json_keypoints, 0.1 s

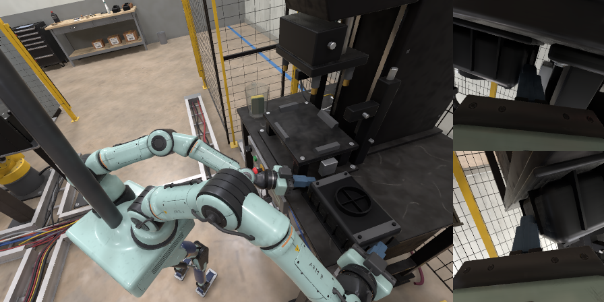R 176 -749 39, 88 -33 -35, 40 91 13, 0. L 315 -546 39, 48 -86 -19, 87 50 -6, 0. Camera -156 -587 628, 57 45 -69, 50 -85 -14
{"right": {"points": [71.2, -709.9, 81.5, 172.4, -758.5, 38.0, 180.3, -740.3, 40.6]}, "left": {"points": [258.1, -443.2, 61.8, 324.0, -541.1, 37.9, 306.7, -551.0, 39.2]}}

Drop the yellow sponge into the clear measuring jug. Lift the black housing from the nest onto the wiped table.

{"right": {"points": [61.9, -714.9, 84.3, 164.3, -761.2, 40.9, 171.8, -742.9, 43.7]}, "left": {"points": [259.9, -432.0, 64.7, 323.7, -531.2, 40.4, 306.2, -540.8, 41.8]}}
